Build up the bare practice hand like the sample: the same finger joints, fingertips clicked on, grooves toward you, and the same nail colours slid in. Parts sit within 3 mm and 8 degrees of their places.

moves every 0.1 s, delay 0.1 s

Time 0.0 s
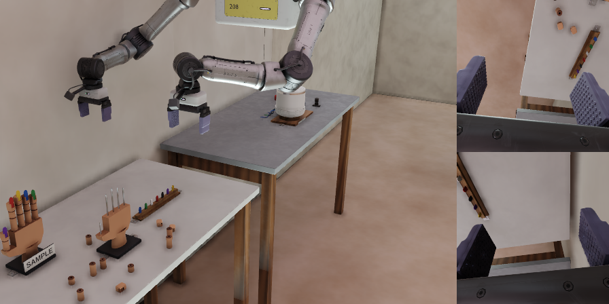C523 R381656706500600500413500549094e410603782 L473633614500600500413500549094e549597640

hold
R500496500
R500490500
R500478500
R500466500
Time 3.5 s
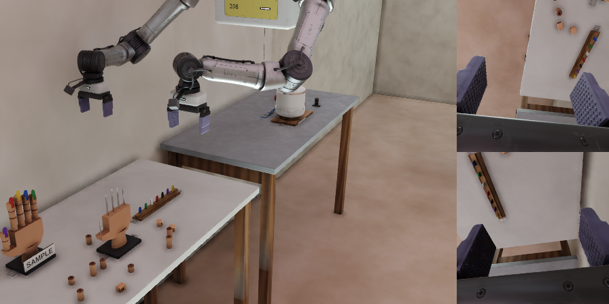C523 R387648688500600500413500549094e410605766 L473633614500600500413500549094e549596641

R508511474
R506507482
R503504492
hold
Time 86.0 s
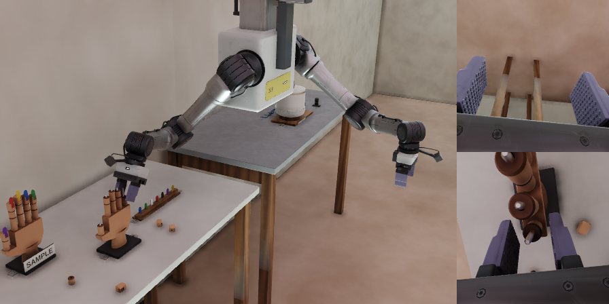C523 R419695624474585454413500549036e451675722 L659705678500600500448500415094e635668755

R496461490500504500500
R492457480500508500500 L500500500
R487460471500512500500
R482471461500515500500
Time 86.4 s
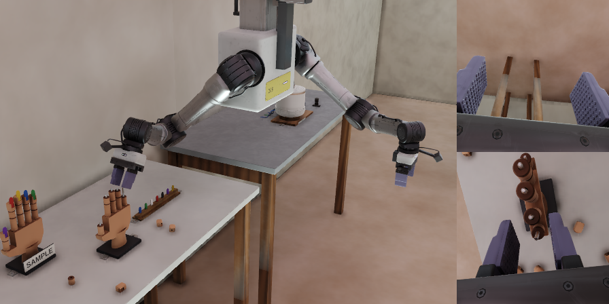C523 R416680619471585456417500556036e442672711 L659705678500600500448500415094e635668755

R480483455500516500500
R479493451500517500500
R478500451500518500500
R478505451500518501500
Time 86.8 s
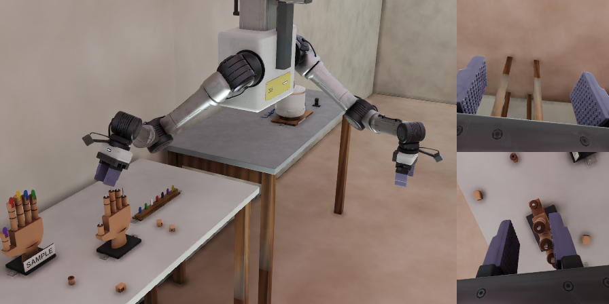C523 R406673601462585464432500574036e435669687 L659705678500600500448500415094e635668755

R478508452500518501500
R479515454500519501500
R481523457500519500500
R483533463500518500500
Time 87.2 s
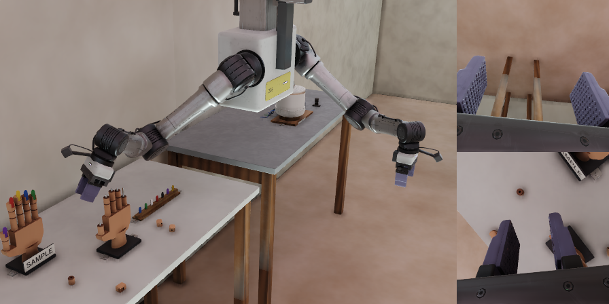C523 R396677582453585476454500589036e435666665 L659705678500600500448500415094e635668755

R486541470500517501500
R489548477500516501500
R492552483500514501500
R495554488500512500500
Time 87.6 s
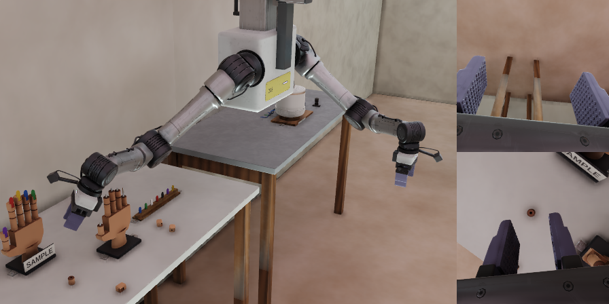C523 R390694570449585488477500597036e441666651 L659705678500600500448500415094e635668755

R496555492500509500500
R498554496500505500500
R499550498
R500539500
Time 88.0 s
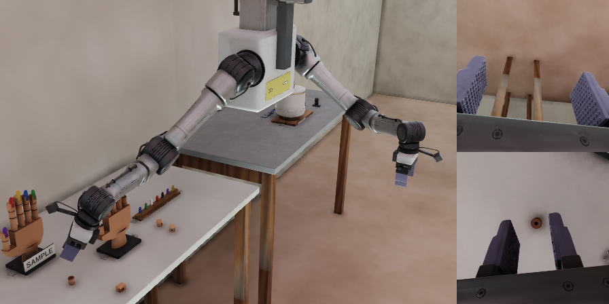C523 R388715567448585495489499599036e448667642 L659705678500600500448500415094e635668755

R500525500
R500511500
hold
hold
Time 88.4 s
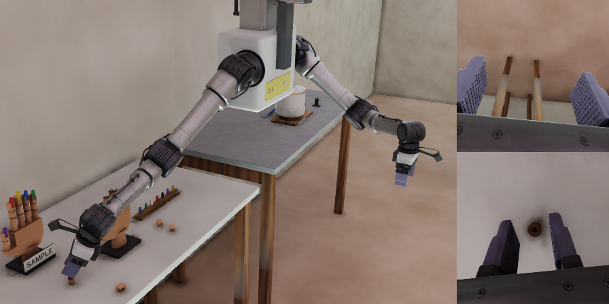C523 R388724567447585494488499599036e450667640 L659705678500600500448500415094e635668755

hold
R500501500
R500503500
R501507500499500501500
R501512500
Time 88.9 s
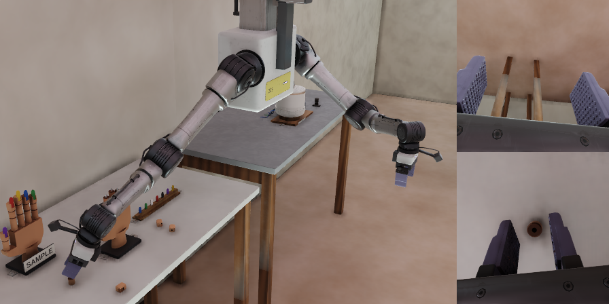C523 R388725567447585494488500599036e450667640 L659705678500600500448500415094e635668755

R501517501
R500516500500500500464
R500512499
R500506499
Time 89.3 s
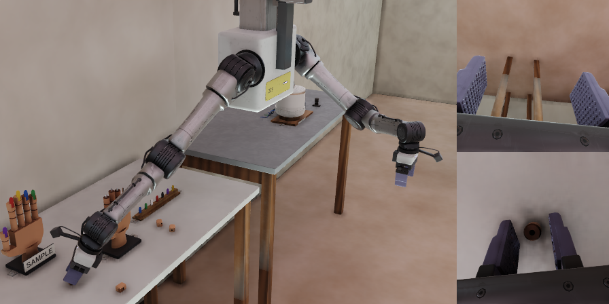C523 R388731567447584494488500599036e452667637 L659705678500600500448500415094e635668755

R500502500
hold
hold
hold
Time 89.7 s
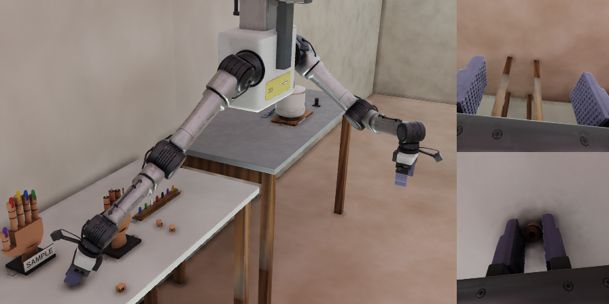C523 R388732567447584494488500599018e452667636 L659705678500600500448500415094e635668755

hold
hold
R500493500
R500484500
R500469501
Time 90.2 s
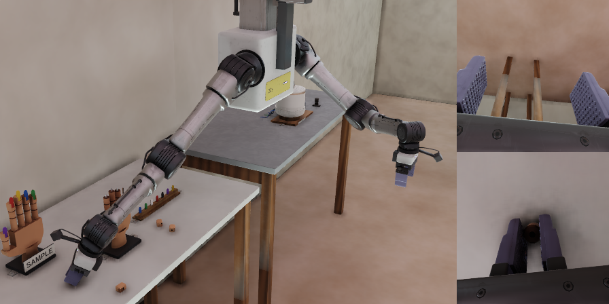C523 R388730567447585493488500599017e451667638 L659705678500600500448500415094e635668755

R501457502500499500500
R502449504500496500500e480500525
R503447507500491500500
R504446511500487500500
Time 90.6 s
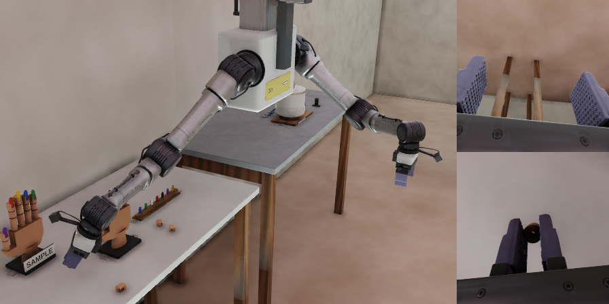C523 R389715568447584492486501599017e447668646 L659705678500600500448500415094e635668755

R506447515500485500500
R509450520501483500500
R512454525501481500500
R515460533501480500500
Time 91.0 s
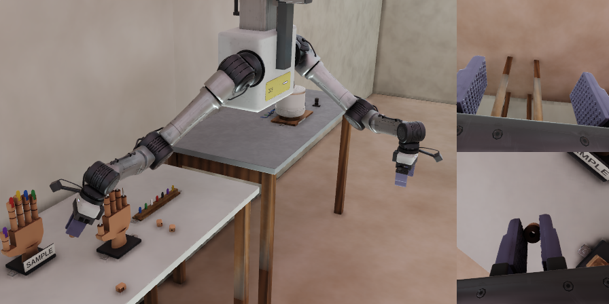C523 R393691575450584480462500593017e437668663 L659705678500600500448500415094e635668755

R517468539500480500500e485499549
R519477545500480500500
R521483548500479500500
R522487549500480500500
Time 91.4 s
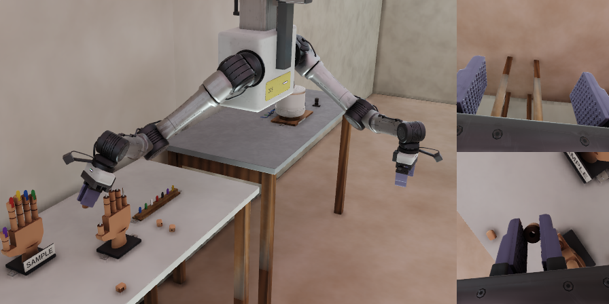C523 R401678591458584466438500578017e434668685 L659705678500600500448500415094e635668755

R522489549500481500500
R522492550501482500500
R522496550501483500500
R520505546500487499500
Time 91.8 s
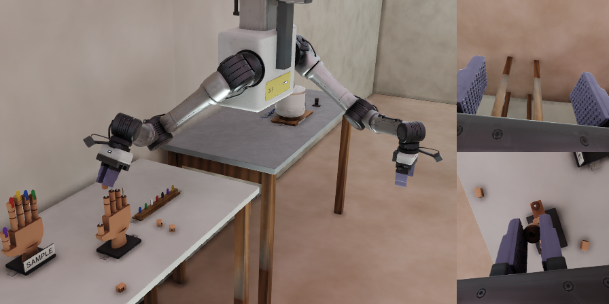C523 R411674611467584457419499559017e438668708 L659705678500600500448500415094e635668755

R517514539500490499500
R511519524
R505517511
R501510502
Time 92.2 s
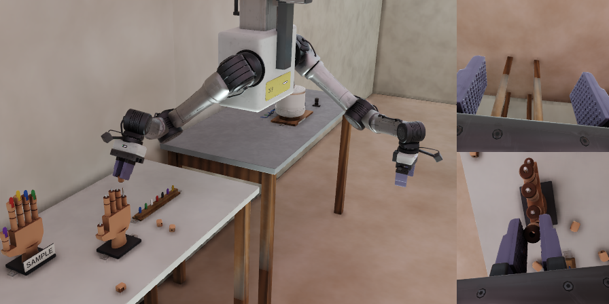C523 R418679624473584453413500549017e445670721 L660705678500600500448500415094e635668755

hold
R499501500
hold
hold
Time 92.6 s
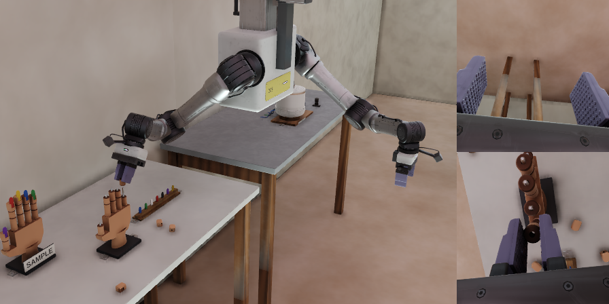C523 R418681624473584453413500549017e445670721 L659705678500600500448500415094e635668755

hold
R500503500500499500500
R500505500
R501507500
R501507500
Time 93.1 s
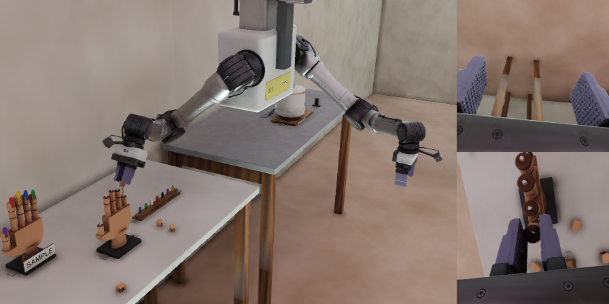C523 R418682624474584453413500548017e446671721 L659705678500600500448500415094e635668755

R500507500
R499506500
hold
R500501500
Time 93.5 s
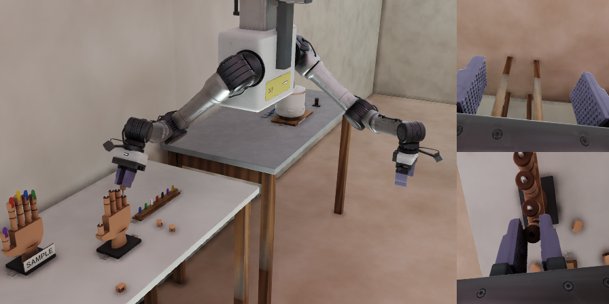C523 R418685624474584453412500548017e447672722 L659705678500600500448500415094e635668755

hold
hold
R500506500
R500512500
R500515500
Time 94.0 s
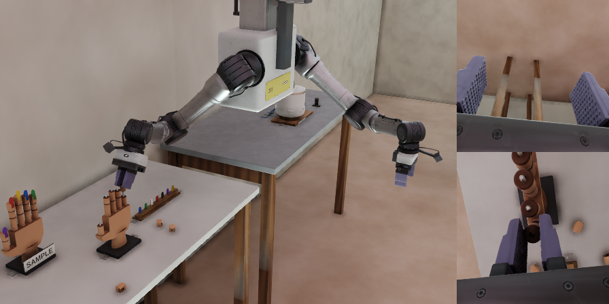C523 R418687624474584453413500548017e448673722 L659705678500600500448500415094e635668755

R501512500500500500519
R500506500
hold
hold
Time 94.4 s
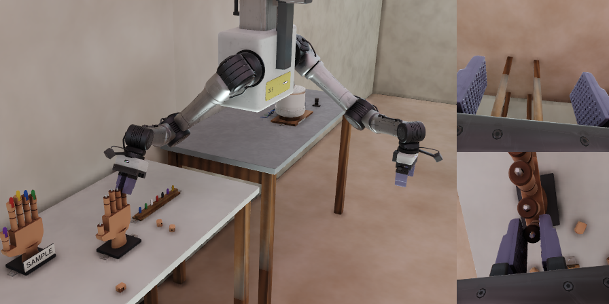C523 R418690624474584453413500548021e450674722 L659705678500600500448500415094e635668755

R500500500
hold
hold
hold
R500493500
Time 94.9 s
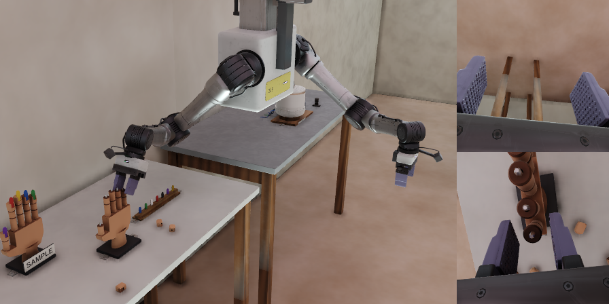C523 R418691624474584453413500548036e450674722 L659705678500600500448500415094e635668755

R500484499
R500470494
R502462488501501499500
R504465476503501498500
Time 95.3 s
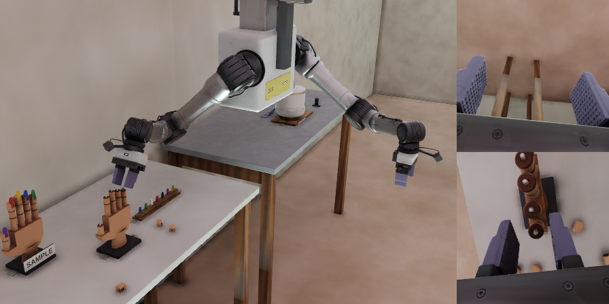C523 R418680622474585454413500549036e444670719 L659705678500600500448500415094e635668755

R506476464504501498500
R507494455504502498500
R508509451505502498500
R509520451505502497500
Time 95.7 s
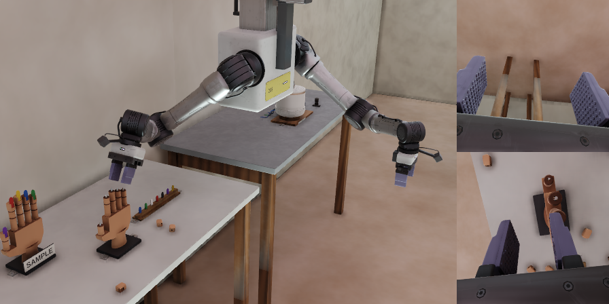C523 R420676605476588460414500551036e435667699 L659705678500600500448500415094e635668755

R509525452505502497500
R508527453505502497500
R508527454506502497500
R508529454505503497500
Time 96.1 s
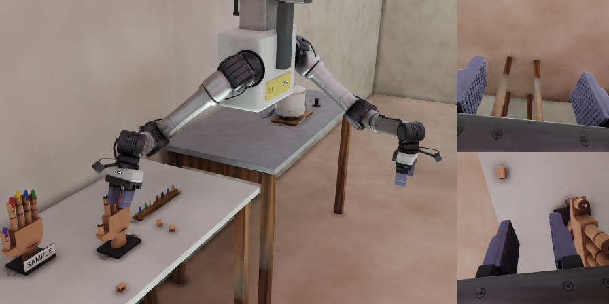C523 R422687585479592467416500553036e435668678 L659705678500600500448500415094e635668755

R508531456505503497500
R507535460505502497500
R506540463505501498500
R505545469504501498500
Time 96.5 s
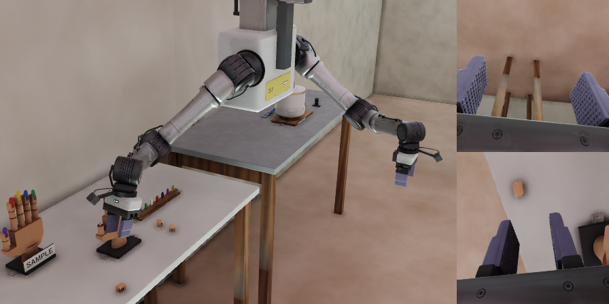C523 R424701567483595475417500556036e439668660 L659705678500600500448500415094e635668755

R505548475503502498500
R503550484502502498500
R502548490
R501537496501500499500
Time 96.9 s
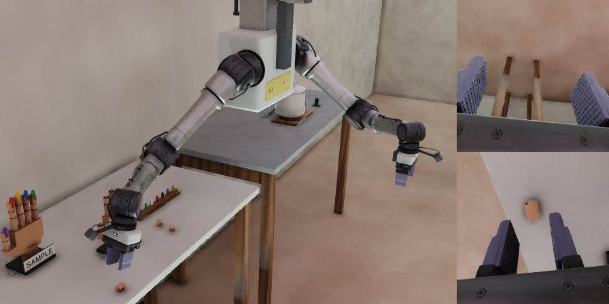C523 R425720559485596479419500558036e446670649 L659705678500600500448500415094e635668755

R501524499
R500511500
hold
hold
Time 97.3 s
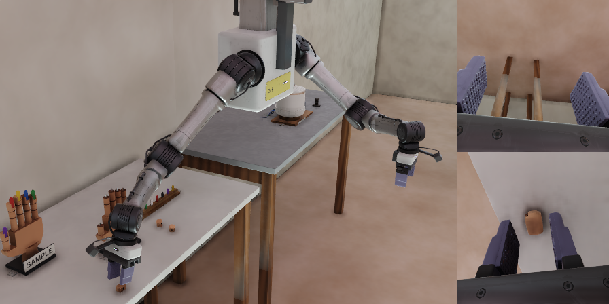C523 R425726559485597479419500558036e449672648 L659705678500600500448500415094e635668755

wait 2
R499504499
R499508498
R499513498499500501500
R499516499499500501464
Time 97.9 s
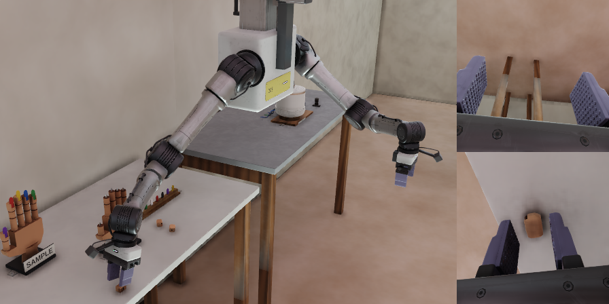C523 R425728558485597479419500558036e450672647 L659705678500600500448500415094e635668755

R500514500
R500509500
R500504499
hold
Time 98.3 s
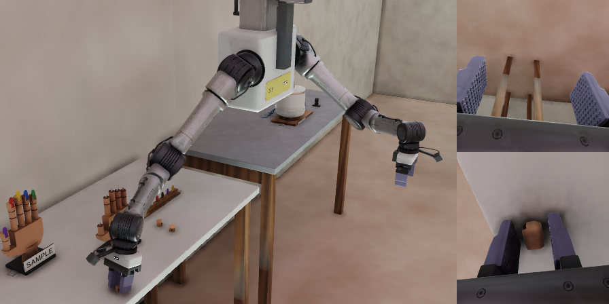C523 R424734558484596479419500558025e451673646 L659705678500600500448500415094e635668755

hold
hold
hold
hold
R501495503
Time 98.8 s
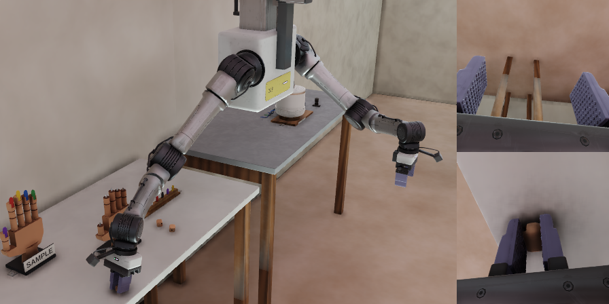C523 R424734558484596478419500558019e451673646 L659705678500600500448500415094e635668755

R503491507
R509490520500498500500
R516492533500497500500
R521494545500497500500
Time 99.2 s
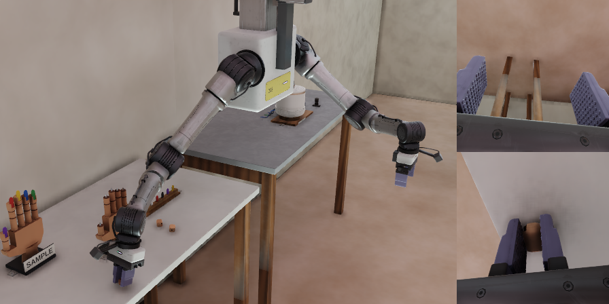C523 R428730565484596478417500556019e448676656 L659705677500600500448500415094e635668755

R524496550500496500500
R525498551499495500500
R525500551499495500500
R524504549500496500500
